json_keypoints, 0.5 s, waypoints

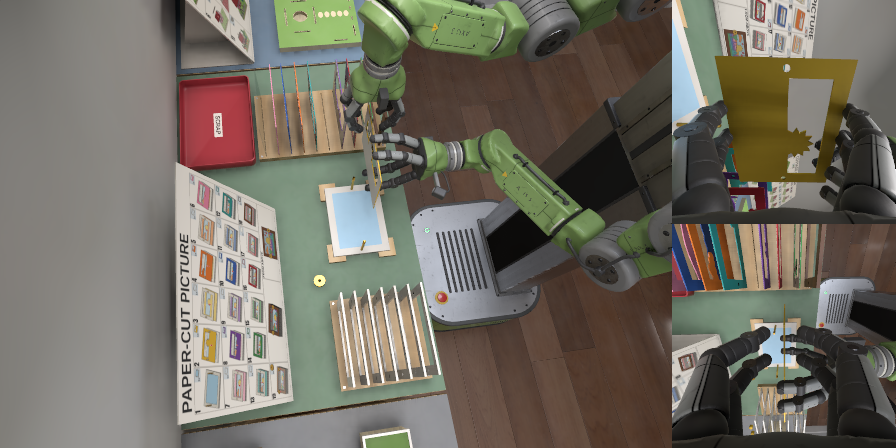R 457 -123 230, 0 0 -100, -100 -1 0, 29, tips 18 -22 147, 18 23 147, -18 23 146, -18 -23 147. L 454 -54 165, 100 1 -1, 1 0 100, 125, tips 18 72 147, 18 -69 147, -18 -69 147, -18 71 146. Base. Camera 621 342 941, -9 -34 -94, -99 13 5
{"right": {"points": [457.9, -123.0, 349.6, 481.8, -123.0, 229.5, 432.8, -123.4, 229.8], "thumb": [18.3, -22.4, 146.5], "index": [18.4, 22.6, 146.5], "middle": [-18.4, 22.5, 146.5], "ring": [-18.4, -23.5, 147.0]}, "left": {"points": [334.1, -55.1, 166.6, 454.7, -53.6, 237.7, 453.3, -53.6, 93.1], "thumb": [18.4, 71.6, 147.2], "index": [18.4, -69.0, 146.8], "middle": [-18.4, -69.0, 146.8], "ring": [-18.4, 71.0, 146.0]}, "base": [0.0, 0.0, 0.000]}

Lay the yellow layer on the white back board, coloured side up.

{"right": {"points": [457.2, -138.3, 349.6, 481.7, -138.3, 229.5, 431.6, -138.7, 229.7], "thumb": [18.3, -23.3, 146.5], "index": [18.4, 23.5, 146.5], "middle": [-18.4, 22.8, 146.4], "ring": [-18.4, -23.7, 146.5]}, "left": {"points": [334.5, -53.9, 168.1, 455.9, -52.1, 230.5, 453.0, -52.8, 100.5], "thumb": [18.4, 54.5, 151.4], "index": [18.4, -38.9, 151.3], "middle": [-18.4, -38.8, 151.4], "ring": [-18.4, 38.3, 150.9]}, "base": [0.1, 0.0, 0.000]}
